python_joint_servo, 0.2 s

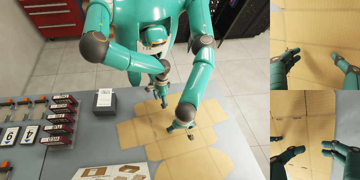R joints 104 36 -108 113 -110 59 106, 401 -45 49, 25 -1 -97, -97 1 -25, 37, tips 0 -32 129, 12 22 128, -12 22 128. L joints 90 4 -84 31 -96 82 -45, 563 4 28, 3 17 -98, 0 -98 -17, 84, tips 0 53 145, 12 -48 147, -12 -48 147. Torso joints 484. Base. Camera 690 -252 717, -52 12 -85, 27 96 -3
right.servo_j([1.808, 0.631, -1.891, 1.978, -1.913, 1.028, 1.853])
right.gripper.move(0.037)
right.move_thumb(0.000, -0.032, 0.129)
right.move_index(0.012, 0.022, 0.128)
right.move_middle(-0.012, 0.022, 0.128)
left.servo_j([1.571, 0.078, -1.465, 0.533, -1.680, 1.427, -0.783])
left.gripper.move(0.084)
left.move_thumb(0.000, 0.053, 0.145)
left.move_index(0.012, -0.048, 0.147)
left.move_middle(-0.012, -0.048, 0.147)
torso.move(0.484)
base.move(0.000, 0.000, 0.000)

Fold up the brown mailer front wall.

right.servo_j([1.820, 0.615, -1.911, 2.080, -2.029, 1.072, 2.013])
right.gripper.move(0.043)
right.move_index(0.012, 0.029, 0.130)
right.move_middle(-0.012, 0.030, 0.130)
left.servo_j([1.568, 0.046, -1.490, 0.503, -1.695, 1.443, -0.788])
left.gripper.move(0.088)
left.move_thumb(0.000, 0.056, 0.146)
torso.move(0.482)
